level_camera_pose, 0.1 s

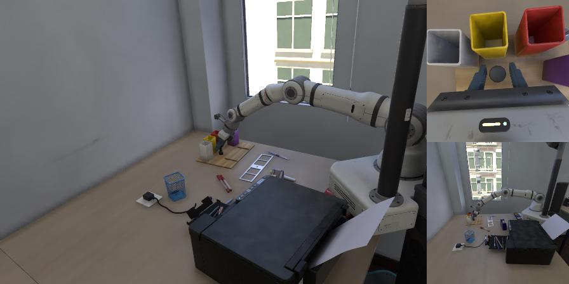R -36 732 1492, -43 86 26, 52 0 86, 44. Base. Camera 785, -4 43 90, 100 9 0
R491683623457586526552500586044 B500500500

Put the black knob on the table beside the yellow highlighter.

R491683623457586526552500586025
